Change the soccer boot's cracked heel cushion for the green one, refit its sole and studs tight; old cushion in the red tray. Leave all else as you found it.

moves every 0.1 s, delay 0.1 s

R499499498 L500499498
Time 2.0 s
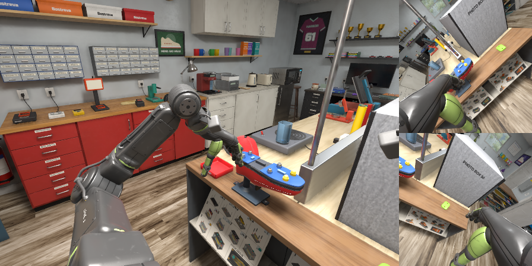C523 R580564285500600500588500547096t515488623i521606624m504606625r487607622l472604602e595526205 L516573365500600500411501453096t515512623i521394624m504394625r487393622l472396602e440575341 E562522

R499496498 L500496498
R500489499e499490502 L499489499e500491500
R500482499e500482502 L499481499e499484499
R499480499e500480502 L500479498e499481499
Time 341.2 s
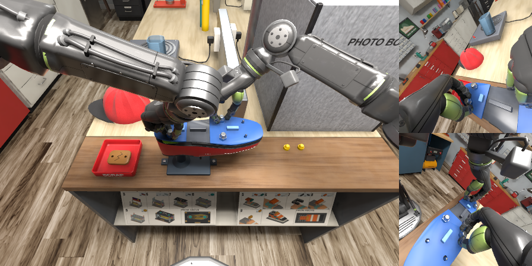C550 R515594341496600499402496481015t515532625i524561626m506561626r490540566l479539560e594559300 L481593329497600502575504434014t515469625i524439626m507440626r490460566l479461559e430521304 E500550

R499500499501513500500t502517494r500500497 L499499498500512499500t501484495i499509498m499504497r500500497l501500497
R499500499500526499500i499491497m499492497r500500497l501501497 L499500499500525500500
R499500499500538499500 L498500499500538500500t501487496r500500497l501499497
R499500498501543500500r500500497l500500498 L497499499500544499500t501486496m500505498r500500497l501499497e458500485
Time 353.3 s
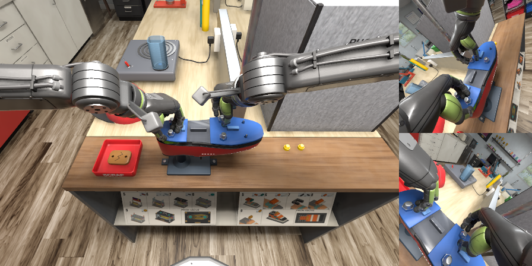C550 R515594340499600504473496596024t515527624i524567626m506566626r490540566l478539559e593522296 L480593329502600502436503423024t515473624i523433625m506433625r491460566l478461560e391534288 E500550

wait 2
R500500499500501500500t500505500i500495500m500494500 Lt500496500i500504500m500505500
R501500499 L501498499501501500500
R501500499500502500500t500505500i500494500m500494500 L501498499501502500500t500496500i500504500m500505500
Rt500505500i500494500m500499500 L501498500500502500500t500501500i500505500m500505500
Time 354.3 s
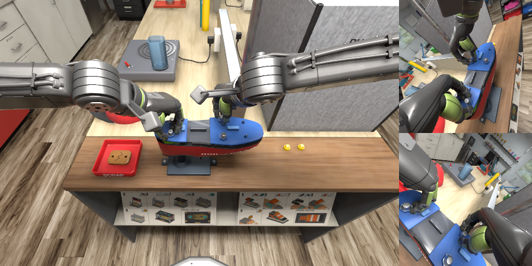C550 R515594340499600503476497597014t514532625i524562626m506562626r490540566l478539559e592522296 L481593329502600503434504425017t515471624i524439626m507439626r491460566l478461560e391534288 E500550

R500499498500515500500t502521492i498488496m499488495l501501497 L500500498500515500500t502482494i499508497m499509496e498497497
R500499498501527500500t503521492r500500497 L500499499500527499500r500500497l501500497
R500499499501533500500m500487495r500500497l501500498e467493512 L500499500500533499500t501484495i498508498r500500497l501500497
R500500499500536500500t506520493i497489496m500487494r500500497l500500498 L501499499500535499500i498509497e500526506
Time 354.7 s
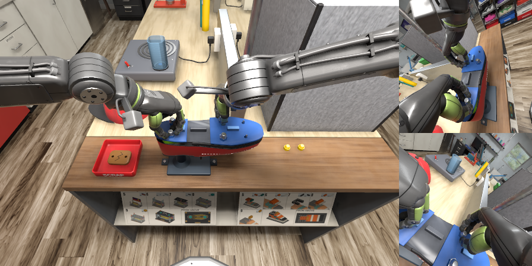C550 R515594340500600504498496600011t512534624i525559625m506561626r490540563l479540556e587521298 L480593329503600502419503441011t516467623i524439625m506441624r491460563l479461557e390534286 E500550

R500500500500536500500 L501499499501537500500t499485495i498511496r499500497l500500498e502541510
R500500499500529500500m499487493r500500497l500500498 L501500499500530499500t499484494i499511496r499500497l500500498
R501501499500515500500t507517494i498493497m499487494l500501498 L501501498500516500500t498489496i499508497m501504498
R501502498499505500500t507511497i499497499m499490496r500501497l500501498 Lt496495498i499505498m501502499r500499499l500499499
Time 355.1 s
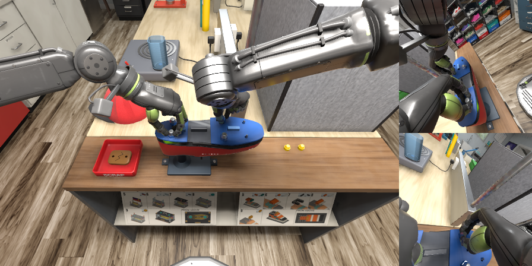C550 R515594340502600504548496588007t511537623i524556624m506560626r491540560l479540554e574519303 L481593330505600500401505488007t518464623i524440625m505443624r490460559l479461553e391546289 E500550

Rt508506498i499499500m500492497r499501499 Lt495500500i499503499m501499500r500498500
Rt507504499i499500500m500494497r499501500l500500501
R501502498t503502500m500497499r500500501l500500501 L501501497t497499500i500502500r500500501l500500501
R501501499t499501500i500499500m500499500r501500500 L501500498t501499500i501500500m500501500r500501500l500501500
Rt498499500i500501500m500502500l500500499 Lt501500500i500498500m500499500
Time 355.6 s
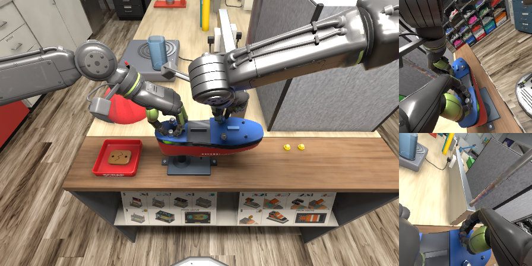C550 R515594340502600504550496587009t513535624i524557625m506560626r490541559l478541553e572519303 L481592330504600501401504490010t517466624i524440625m506442624r490459559l478460553e391546290 E500550

R501500498t499497500i500503500m500504500 L501499498t501503500i500496500m500497500
R501499498t501492500i500509500m500508500r500499501l500499501 L501498498t500506500i500493500m500491500r500500501l501500501
R501496499t502490500i500511500m500508499r499499502l501499504 L501496498t499508500m500490500r500501503l501500503
R502492499t503494500i500511500m500505499r499501504l500499503 L501492499t498506501m500493501r500500506
R501489499i500504501m500501500r499501504 L500488499l500501503
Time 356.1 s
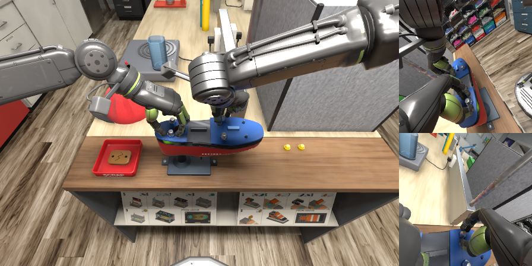C550 R515593340502600503550496587020t512530624i524563625m506566626r491540559l478540553e572519303 L481592329504600500401504490020t517470624i524435625m506436624r490460559l479461554e391546290 E500550

R501489499i500500501r500500504l500500502 L500489499i500499501l500500502
R500493499r500499503 L501493499t499500500r500500502l500500502
R500497499r500500502
Rt500500501r500500502l500500502 Ll500500502
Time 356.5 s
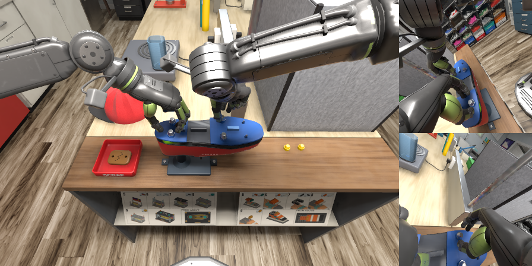C550 R515590340502600503549496587028t515526624i524569626m506569626r490540564l478540557e573517302 L481588329504600500401504490028t516475624i524432626m506431625r490460565l479461557e391544290 E500550

Lr500500501
R501499499
Rl501500501
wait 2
R505487499500499500500 L499488499t500508500i500492500m500492500
R512477500500497500500 L494478497500497500500
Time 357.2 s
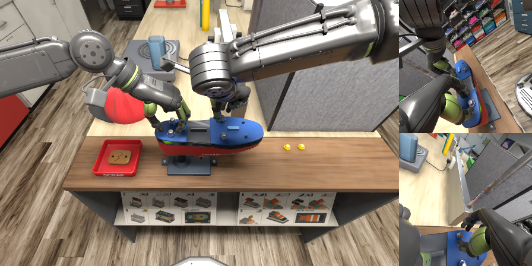C550 R515590340502600503549497587028t514526625i524569626m506569626r490540566l479539559e573517302 L481588329504600500401504490028t515475624i524432626m506431625r490460566l478461559e391544290 E500550

R532479503498493501500 L479475492500490500500
R552488505497489502500e557503476 L464478485500482500500
R562503506497490502500e562512472 L454481482500477500500
R561518505498492501500e555521474 L450484481500476501500
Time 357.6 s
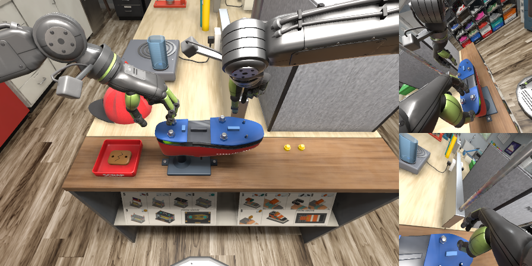C550 R528582342500600500541499591028t514526625i524569626m506569626r490540566l479539559e589515295 L471579326504600501403504476043t515482624i524424626m506423625r490460566l478461559e384541281 E500550

R556532505e544528479 L450487483500476501500
R551540506e536528481 L454489485500478500500
R549544506500500500500e530528482 L465492488499483500500
R549543505e526525481 L477494491499489501500
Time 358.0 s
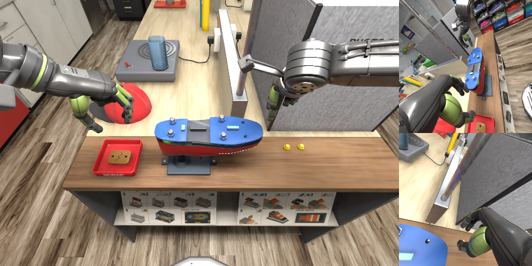C550 R552595345499600498534502594028t514526625i524569626m506569626r490540566l479539559e609526285 L450573319504600503418505443044t515482624i524424626m506423625r490460566l478461559e371542259 E500550

R550543505e526532479 L489496496
R550543505e523533479 L497498498500499501500
R549542505e517527482
R545538504e513526484
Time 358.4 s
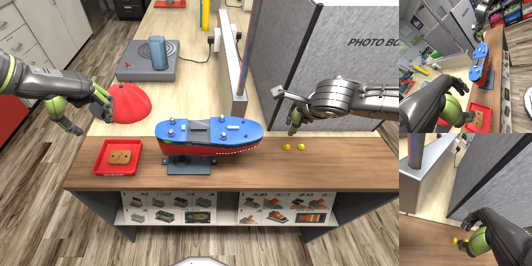C550 R573614348499600498534502594028t514526625i524569626m506569626r490540566l479539559e620539277 L443572317503600502424504435044t515482624i524424626m506423625r490460566l478461559e369543252 E500550

R533530502e509521488 L500499499500500500500
R520521500
R509509501
R503502500
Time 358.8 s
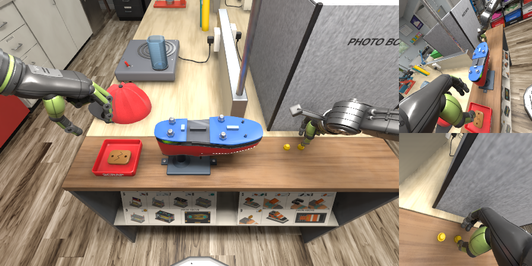C550 R587627349499600498534502594028t514526625i524569626m506569626r490540566l479539559e624547271 L443572317503600502424504435044t515482624i524424626m506423625r490460566l478461559e368543252 E500550

hold
R500499499
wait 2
R500506497
R500513495
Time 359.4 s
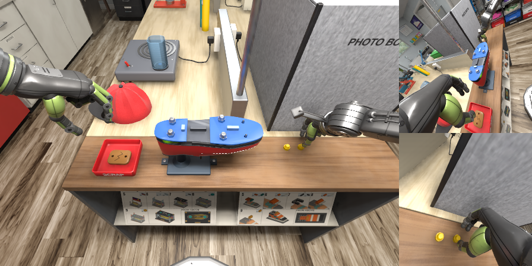C550 R588628349499600499534502594028t514526625i524569626m506569626r490540566l479539559e624548271 L443572317503600502424504435044t515482624i524424626m506423625r490460566l478461559e369543252 E500550

R500516496
R500515498
R500512498
R499508498
